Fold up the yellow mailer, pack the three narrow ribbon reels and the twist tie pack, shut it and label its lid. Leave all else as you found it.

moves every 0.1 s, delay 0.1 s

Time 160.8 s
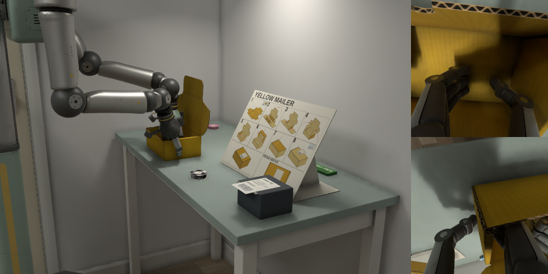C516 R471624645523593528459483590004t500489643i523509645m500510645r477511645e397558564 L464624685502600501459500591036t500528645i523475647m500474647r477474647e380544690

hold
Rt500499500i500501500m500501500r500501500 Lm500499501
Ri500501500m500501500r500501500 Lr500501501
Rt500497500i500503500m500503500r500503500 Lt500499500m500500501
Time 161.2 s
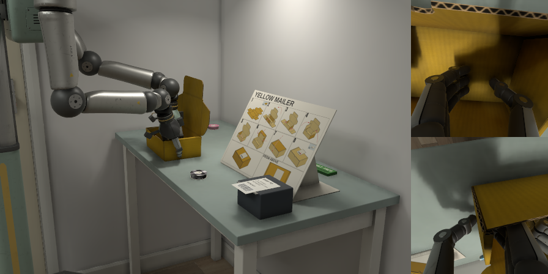C516 R471624645523593528460483590008t500486644i523511645m500512645r477513646e397558564 L464624685502600501459500591036t500528645i523474647m500474647r477474647e381544690

Rt500492500i500508500m500508500r500508500 Lr500501500
Rt500490500i500509501m500508500r500508500
Rt500493501m500506501r500505501 Lr500501500
Ri500504501 Lm500501500
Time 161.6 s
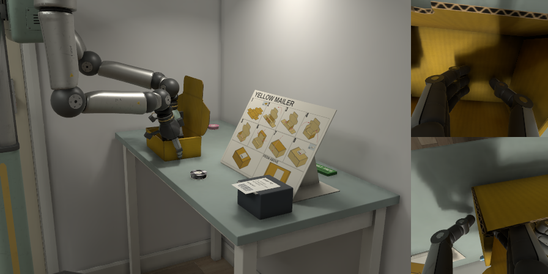C516 R471625645523593528460483590022t500479644i523518646m500519645r477520646e397558564 L464624685503600501459500591036t500528645i523475647m500474647r477474647e380544690

Rm500502501 Lr500502500
Lt500498499
hold
Ri500501500
Li500499500m500501500r500502500
Li500499500
R500500501 Lt500498500
Lm500501500
R500500501
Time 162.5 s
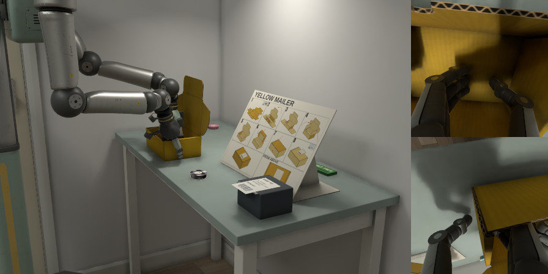C516 R471625645523593528460483590027t500477645i523521646m500521647r477521647e397558564 L464624685503600500459501591035t500527645i523475646m500474647r477475647e380544690

hold
Lr500502499
hold
R500499500t500496500i500504500m500504500r500504500
R500498500t500493500i500507500m500507500r500507500 Li500500501m500502500r500500501
R500495501499500501500t500491500i500509500m500509500r500509500 Lt500498501r500499501
R499491501497500502500r500507500 Lm500503501
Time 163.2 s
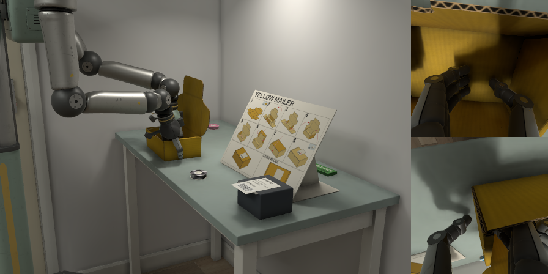C516 R471624645523593528460483590032t500474645i523524646m500524647r477524647e397558564 L464624685502600501459500591035t500527645i523474646m500474646r477476646e380544690

R500484501493499504500
R500476501490499506500 Lr500499500
R501470502489499507500 Li500501501
R501469502488499508500
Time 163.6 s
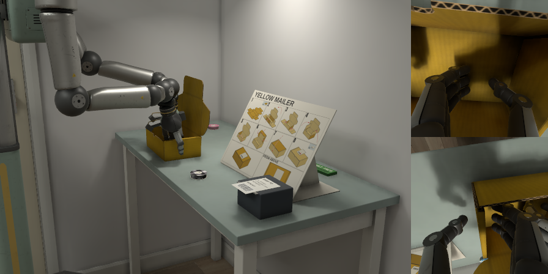C516 R471616645516597518460489591045t500468645i523531646m500531647r477531647e399559574 L464624685502600501459500591034t500526645i523474647m500475647r477475647e381544690

R502471501488499508500
R506475498490499506500
R512483494493500504500
R519492489
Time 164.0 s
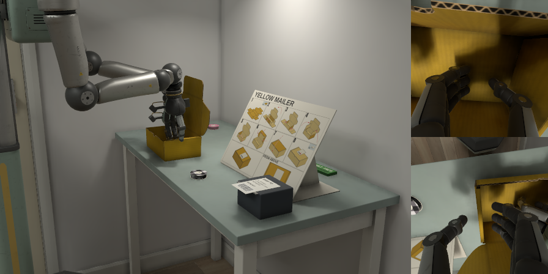C516 R472606645507600505459498591045t500468645i523531646m500531647r477531647e402557584 L464624685502600501459500591034t500526645i523475647m500475647r477475647e381544690

R518499490 Lt500499499i500501500m500503499
R509505495
R502509499
R499509500
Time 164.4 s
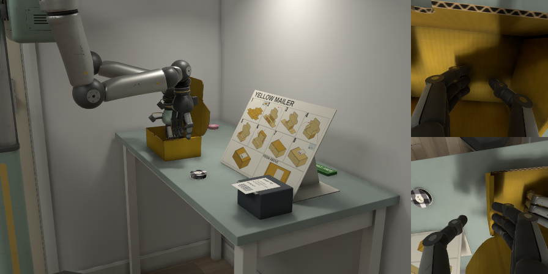C516 R478605641505600502460500591045t500468645i523531646m500531647r477531647e406556586 L464624685502600501459500591033t500527645i523475647m500476646r477475646e381544690

R499508500 Lm500501500
R499508500 Lm500499500
R499510500i500500501
R500512499 Lm500498501
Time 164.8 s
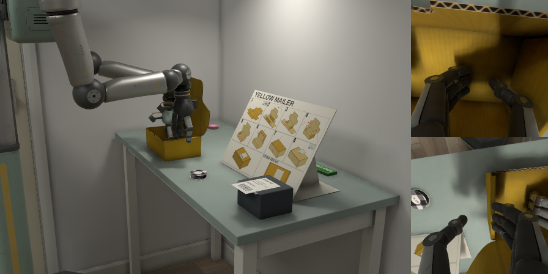C516 R478607642505600503459500591045t500468645i523530645m500531646r477531647e406556585 L464624685502600500459501591032t500527644i523474646m500477646r477475646e381544690

R500513499 Lt500499501i500502501
Ri500501503 Lr500501501
hold
R500511498498500499500i500503504m500502502 Lm500498500
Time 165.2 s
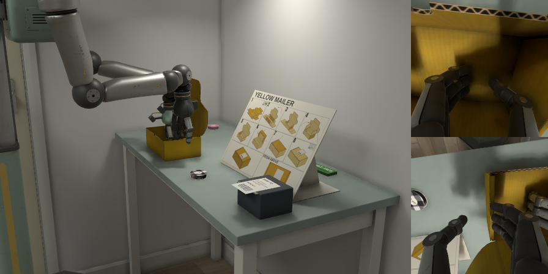C516 R478608642504600504459498591044t500468645i523529644m500530646r477531647e406556586 L464624686503600500458501591032t500526645i523474647m500476647r477475647e381543690

Rm500503502
Ri500504505 Lr500500499
R500513498m500504502
R500516498i500505505 Lm500501500
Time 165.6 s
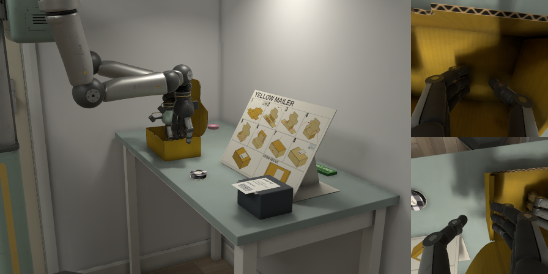C516 R478608642503600504459497591044t500468645i523529645m500529646r477531647e406556587 L464624685503600501458501591034t500526645i523474647m500474647r477475647e381543690

R500514497 Li500503500m500501500
R500509497i500506505m500505502 Lt500501500
R500500497498501497500t500497500i500509504m500508501r500503500 L496505499t500504500i500499500m500497500r500497501
R500488496498502497500t500494500i500513503m500510500r500506500 L496498500t500507500i500496500m500494500r500494500
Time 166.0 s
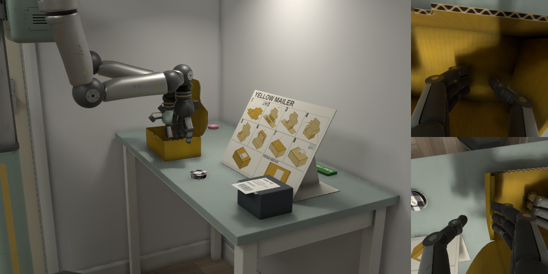C516 R478608642502600504459497591047t500468645i523530647m500532648r477531647e406556587 L464624685502600501458500591033t500526645i523475647m500475647r477475646e381543690

R502480490500506496500t500497500i500509502m500502499r500502500 L496489499t500505500i500498500m500496500r500497500
R504478481504511495500t500495500i500504499m500501499r500504500 L497480498501500498500t500507500i500494500m500494500r500494500
R505484475506515495500t500498500i500498497m500498499r500502500 L497472498502500495500t500502500i500497500m500498500r500498500
R506488474506518497500t500495500i500500497m500503499r500505500 L497468498503500494500t500504500i500494500m500496500r500495500
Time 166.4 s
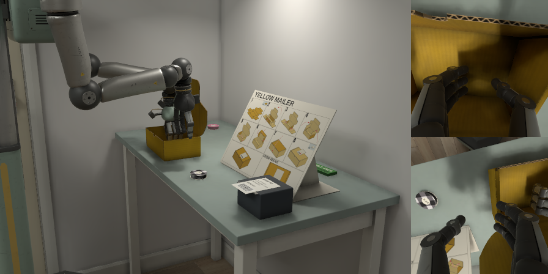C516 R480601636507599507470496595056t500463645i523539649m500537647r477535647e402557586 L464619686504600501458500591045t500532645i523471647m500470647r477470646e379546688

R507493477504519498500i500500498m500502500 L498466500504500493500t500502500i500497500r500497500
R506498481502519500500t500494500i500505499m500506500r500506500 L500468502504500493500t500505500i500494500m500495500r500495500
R505501483500518502500t500497500i500502500m500502500r500502500 L498473506503500494500t500503500i500498500m500497500r500498500
R504502484500518502500t500495500i500504500m500504500r500504500 L495477510502500495500t500505500i500495500m500495500r500495500
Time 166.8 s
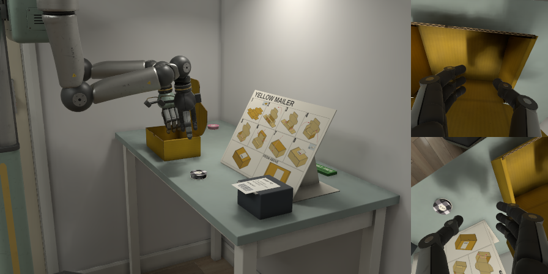C516 R483598627511599509498491600064t500459645i523540646m500540647r477540647e398558582 L463605686514599507458500591052t500535645i523466647m500466647r477466646e372549685

R504503485500518502500t500497500i500502500m500502500r500502500 L492484516502500497500t500503500i500498500m500498500r500498500
R503503484499519502500t500495500i500505500m500505500r500505500 L489491522502500498500t500505500i500495500m500495500r500495500
R504503484499519503500t500493500i500507500m500507500r500507500 L487496527t500503500i500498500m500498500r500498500
R504503485500519503500 L487499530501500500500t500505500i500495500m500495500r500495500
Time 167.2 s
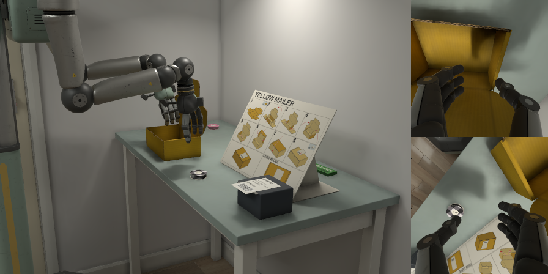C516 R485600620510599506526492596071t500455645i523544647m500544647r477544647e399558579 L460599694519598509458500591060t500539645i523462647m500462647r477462646e368552682

R504502485500519502500 L487501531t500503500i500498500m500498500r500498500
R504503484499518502500 L486501531501500501500t500505500i500495500m500495500r500495500
R503503484500518502500 L486500530t500502500i500498500m500498500r500498500
R503502484500519502500 L486500530t500505500i500495500m500495500r500495500
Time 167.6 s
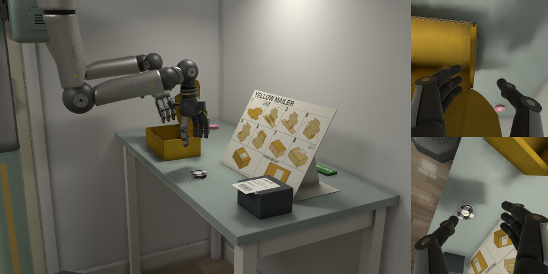C516 R487601612507600503555494583081t500450645i523549647m500549647r477549647e401558576 L454599709518598510458498591068t500544645i523458647m500458647r477458646e365552685

R504503484500519503500 L486501531t500503500i500498500m500498500r500498500
R504503484499519503500 L487502529t500506500i500495500m500495500r500495500
R504503484499519502500 L489507525500500501500t500502500i500498500m500498500r500498500
R504502483500519502500 L491514519499500502500t500505500i500495500m500495500r500495500
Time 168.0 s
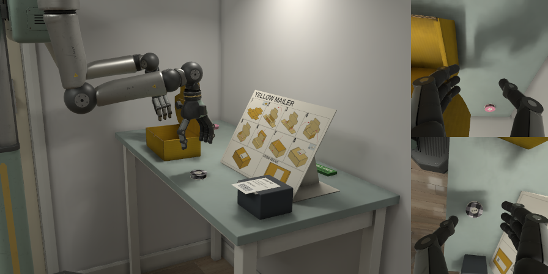C516 R489603605504600501577497564081t500450645i523549647m500549647r477549647e403558574 L449601722517598510458498591076t500548645i523454647m500454647r477454646e363552689

R504502484500519503500 L494521511497500502500t500502500i500498500m500498500r500498500
R504503485500518503500 L497527505496500502500t500505500i500495500m500495500r500495500
R503502487499514502500 L498531502495500503500t500508500i500493500m500493500r500493500
R501501493499507500500 L498534500495500503500t500511500i500490500m500490500r500490500
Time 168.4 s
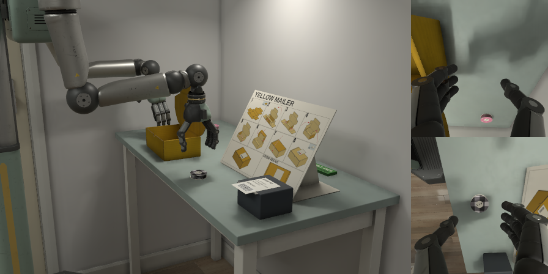C516 R491604599500600500590500544081t500450645i523549647m500549647r477549647e404558574 L448610725514599506459500591083t500551645i523450647m500450647r477450646e362551696

L499526499496500502500i500491500m500491500r500491500
L499511500t500506500
hold
hold
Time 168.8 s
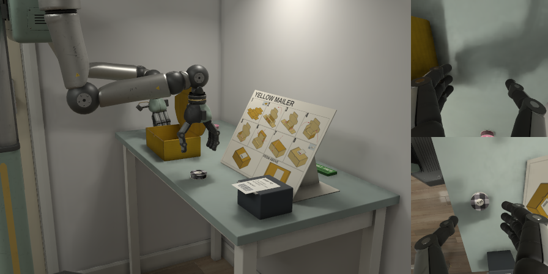C516 R491604599500600500591500541081t500450645i523549647m500549647r477549647e405558573 L448619725511599501459504591101t500560645i523441647m500441647r477441647e362549702

hold
R499499500
hold
L497498499
L497497499
hold
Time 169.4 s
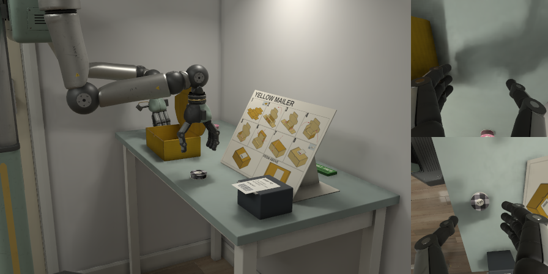C516 R491604599500600499591500541081t500450645i523549647m500549647r477549647e405558573 L447619725511599501459504591103t500561645i523440647m500440647r477441647e362550702

L499499499
hold
Rt500501500i500499500m500499500r500499500
R500508500501501500500
R500522501
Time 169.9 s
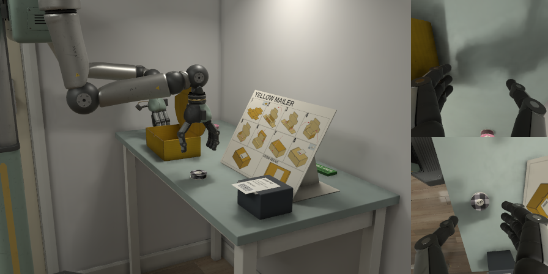C516 R491604599500600500591500541081t500450645i523549647m500549647r477549647e405558573 L447619725511599501459504591103t500561645i523440647m500440647r477441647e362550701

R500531502500501500500i500499500
R500531501
R500528500
R499525500
